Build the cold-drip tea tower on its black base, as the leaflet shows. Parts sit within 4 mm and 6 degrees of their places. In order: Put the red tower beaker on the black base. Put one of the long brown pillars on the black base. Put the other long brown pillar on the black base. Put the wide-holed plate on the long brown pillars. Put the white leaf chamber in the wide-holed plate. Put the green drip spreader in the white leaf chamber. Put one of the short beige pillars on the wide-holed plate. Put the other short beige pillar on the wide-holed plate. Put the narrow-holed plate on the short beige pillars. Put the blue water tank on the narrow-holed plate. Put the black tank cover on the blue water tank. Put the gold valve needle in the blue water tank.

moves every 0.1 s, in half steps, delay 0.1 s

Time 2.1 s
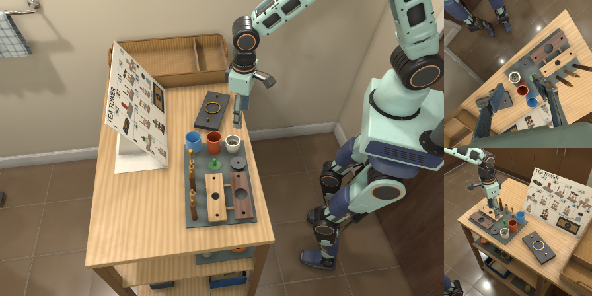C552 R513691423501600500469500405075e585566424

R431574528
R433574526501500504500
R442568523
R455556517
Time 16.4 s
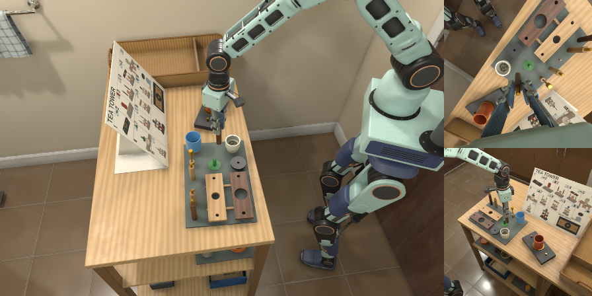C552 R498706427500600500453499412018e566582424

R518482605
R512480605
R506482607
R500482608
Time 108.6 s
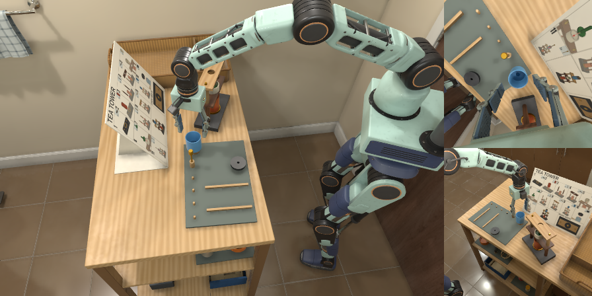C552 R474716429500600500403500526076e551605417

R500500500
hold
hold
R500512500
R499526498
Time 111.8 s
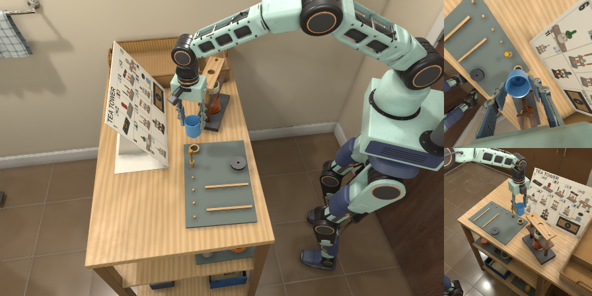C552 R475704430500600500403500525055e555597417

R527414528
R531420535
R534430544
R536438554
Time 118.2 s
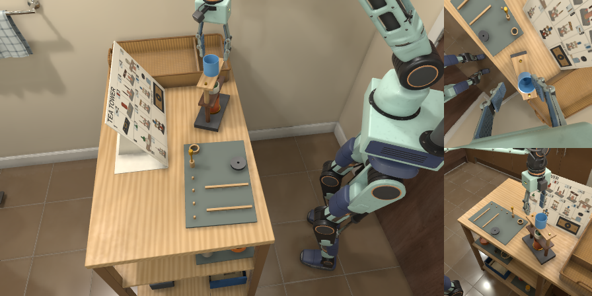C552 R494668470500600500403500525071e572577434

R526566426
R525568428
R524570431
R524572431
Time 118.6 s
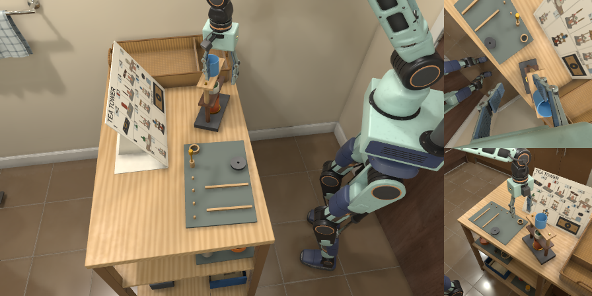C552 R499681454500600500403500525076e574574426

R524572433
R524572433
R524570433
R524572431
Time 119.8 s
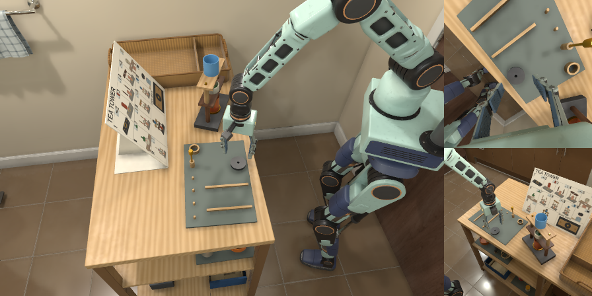C552 R514727414500600501403500526076e565586407

R503516495
R499506498
hold
hold
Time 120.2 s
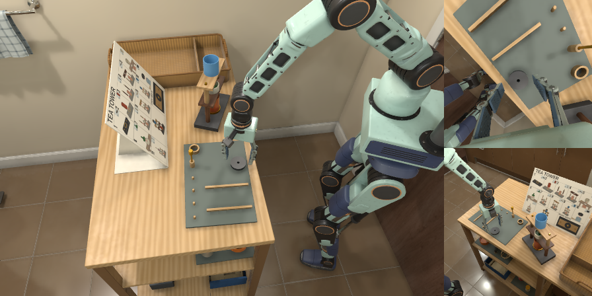C552 R514732412500600500403500526076e563588406

R501508502
R501518502
R501526502
R501526502
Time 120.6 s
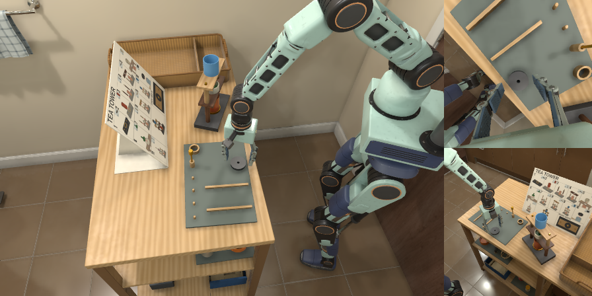C552 R515734412500600500403500526076e562590407

R501522502
R500516500
hold
hold
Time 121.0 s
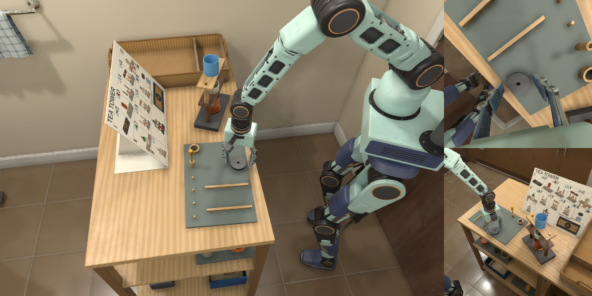C552 R515739413500600500403500526076e560593407

R500500500500500500473
hold
hold
hold
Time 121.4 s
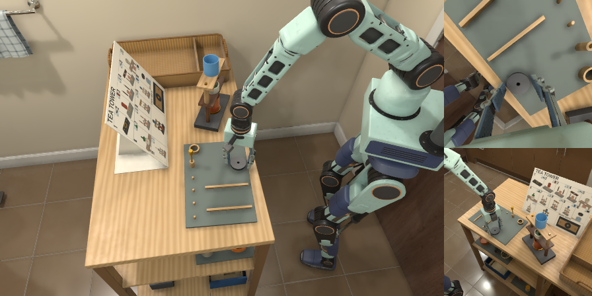C552 R515739413500600500403500526060e560593407

hold
hold
R500500500500500500495
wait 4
R500484500
R501464502
R499436504
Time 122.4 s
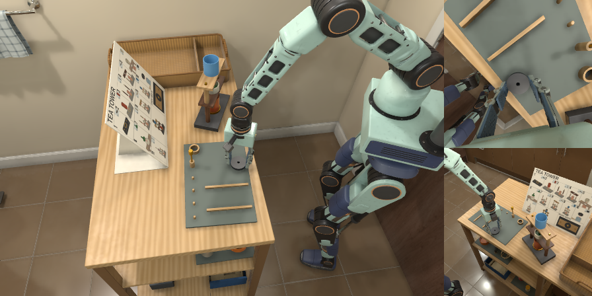C552 R515738413500600500403500526054e560592407

R497416511
R493406521
R491404528
R488406537
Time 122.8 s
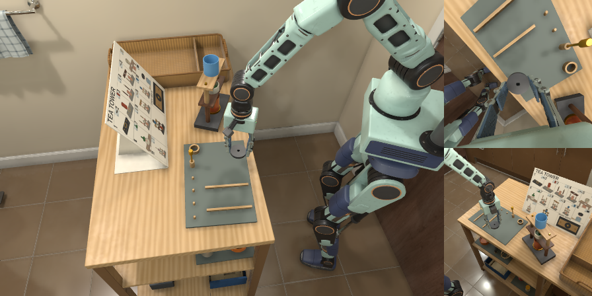C552 R514721415500600500403500526054e569582408

R484412546
R482418553
R479422562
R476428569
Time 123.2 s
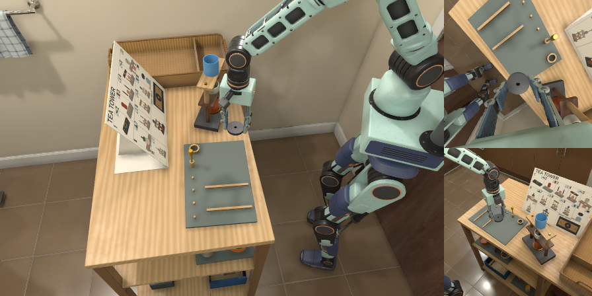C552 R510701425500600500403500526054e577573413

R474434574
R473440579
R473446581
R472448583
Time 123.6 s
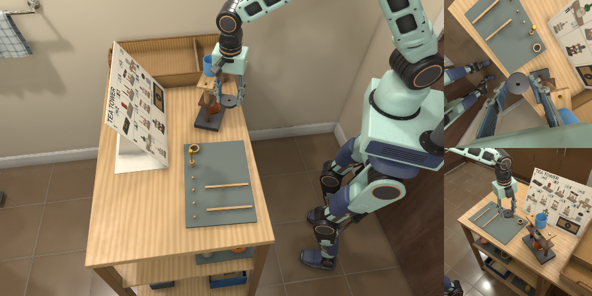C552 R505686441500600500403500526054e578571420

R470448584
R471448586
R473454585
R471458586
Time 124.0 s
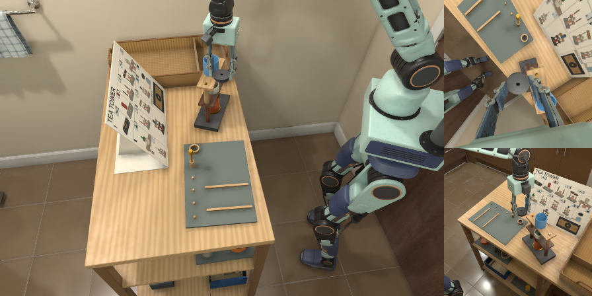C552 R499674459500600500403500525054e575574428

R470464584
R474480574
R479496558
R488510537
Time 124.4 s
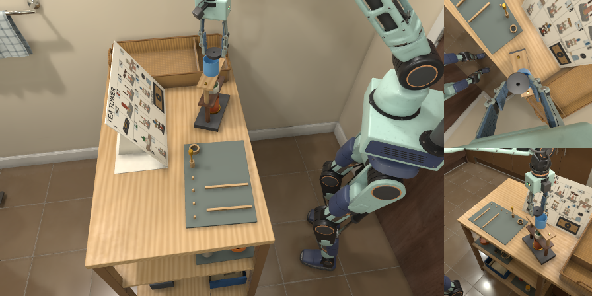C552 R492667477500600499403500525054e569580437

R494518516
R499516504
hold
hold
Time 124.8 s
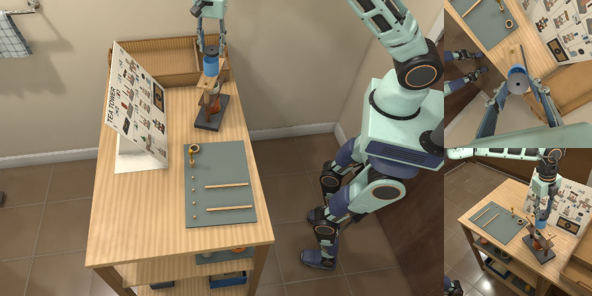C552 R491669482500600500403500525054e566583440

R500498500
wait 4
R499502498
R498506494
R498508492
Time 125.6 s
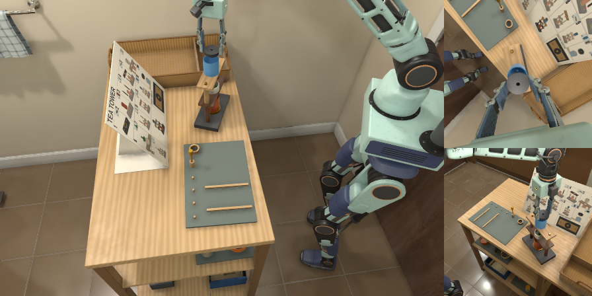C552 R491670482500600500403500525054e567583440

R498508492
R498508492
R496508493
R496508495
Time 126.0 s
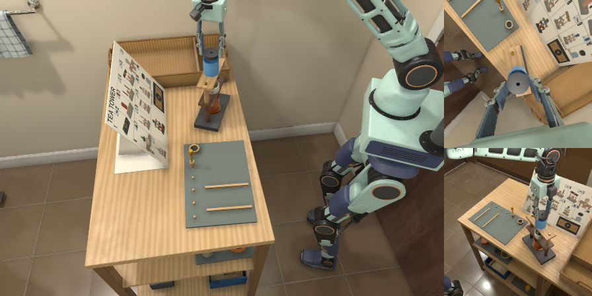C552 R490671480500600500403500525054e566583439

R499508498
R502508499
R500508500
R500506500
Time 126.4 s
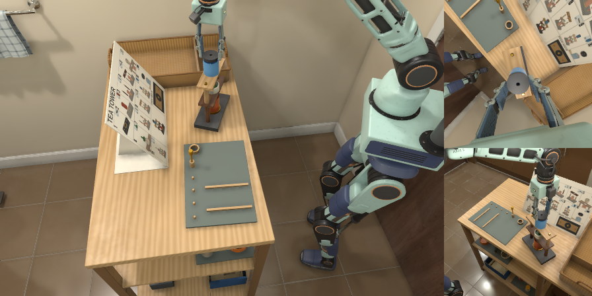C552 R490673479500600500403500525054e566584439

R500506500
R500506500
R500506500
R500506500
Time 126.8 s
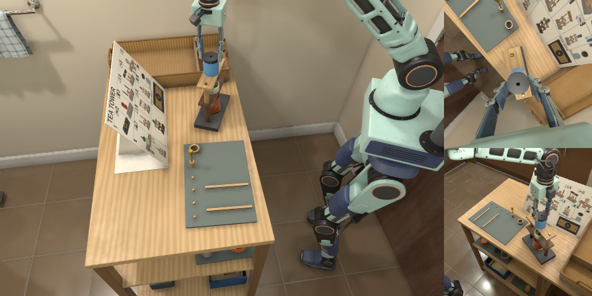C552 R490675479500600500403500525054e565584439

hold
R500508500
R500500500
hold
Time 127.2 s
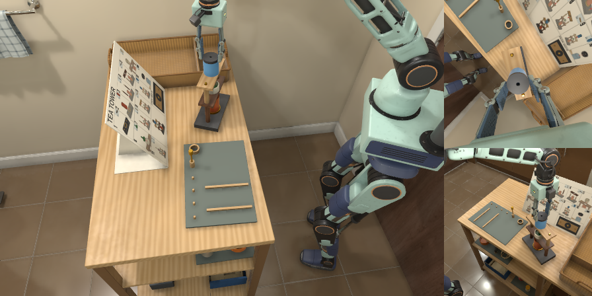C552 R490675479500600500403500525054e565584439

hold
hold
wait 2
R500500500500500500514
hold
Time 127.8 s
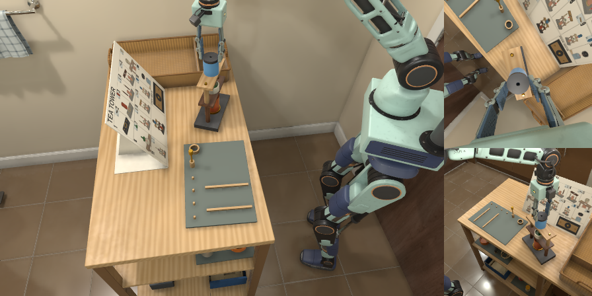C552 R490675479500600500403500525054e565584439

hold
hold
hold
hold
R500484500
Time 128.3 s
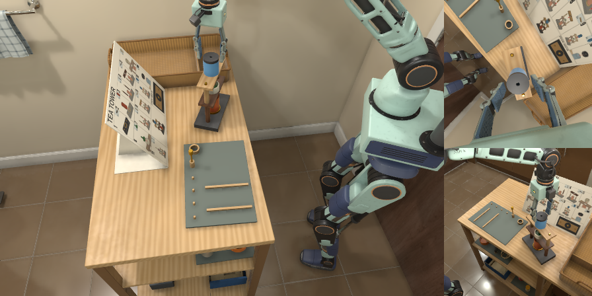C552 R490675479500600500403500525068e565584439

R499466496
R497460482
R492470465
R484496438
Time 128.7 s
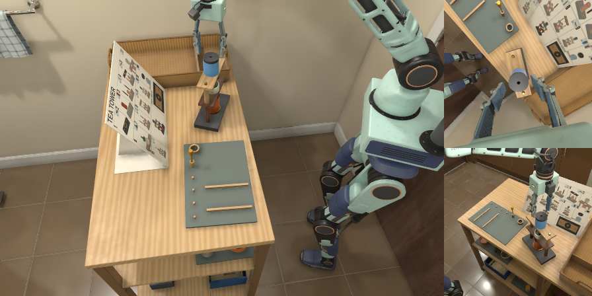C552 R489668477500600500403500526068e567583438

R479526419500500500466
R478546411
R479554412
R478556411
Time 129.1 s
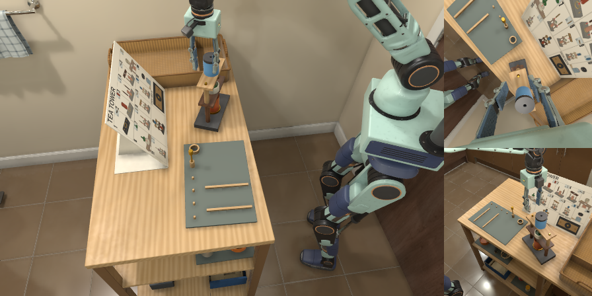C552 R485674460500600500403500526048e566583431

R478556411
R478556411
R478558411
R477556415
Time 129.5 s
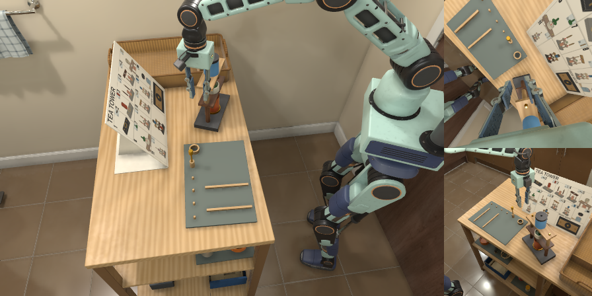C552 R480687440500600500403500526034e562587422

R477556413
R479556414
R480558418
R483558434
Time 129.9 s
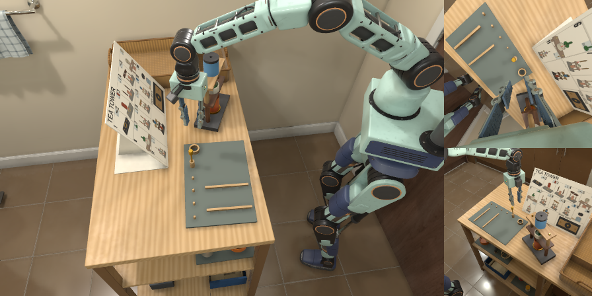C552 R476700421500600500403500526034e557595414

R488554451
R494542473
R498530486
R499516496
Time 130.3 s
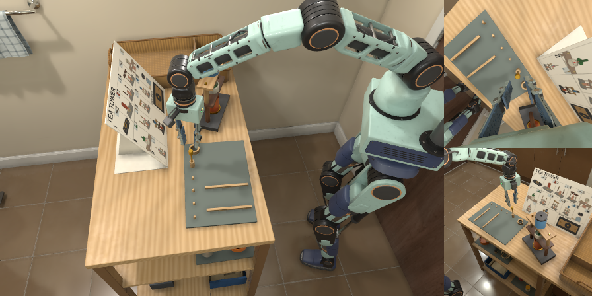C552 R474710412500600500403500526034e553603408

R498508499
hold
hold
hold
R500508500
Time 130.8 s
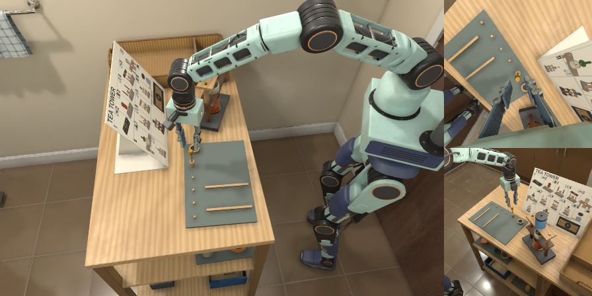C552 R473712411500600500403500526034e553604408

R499520496
R499532496
R499534498
R500528500
